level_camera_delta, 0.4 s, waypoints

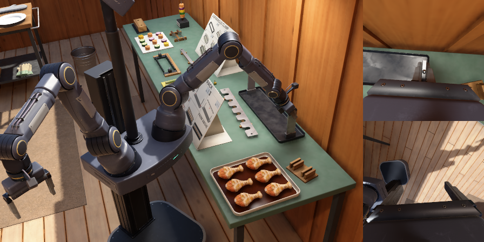R -518 850 781, 0 100 0, -68 0 -73, 110. L 460 1111 1492, 52 84 16, 29 0 -96, 8. Base. Camera 1247, -5 59 80, 100 8 0

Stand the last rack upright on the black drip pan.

R500500500500500500500 L500518500500500500528 B500500500
